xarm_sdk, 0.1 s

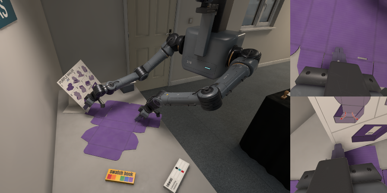R 687 -512 56, 37 -52 -77, -81 -59 1, 0. L 464 -189 20, 34 -50 -80, -82 -57 0, 0. Base. Camera 1001 453 760, -58 -60 -55, -73 68 2
right.set_servo_cartesian([687.4, -511.5, 56.2, 179.5, -39.7, -53.4])
right.set_gripper_position(0)
left.set_servo_cartesian([464.1, -188.6, 19.7, -179.9, -37.0, -55.6])
left.set_gripper_position(0)
base.move(0.0, 0.0, 0.0)

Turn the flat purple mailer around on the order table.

right.set_servo_cartesian([687.5, -517.8, 56.2, 179.5, -40.0, -53.8])
left.set_servo_cartesian([456.9, -178.6, 7.1, -179.7, -34.6, -55.9])
left.set_gripper_position(45)
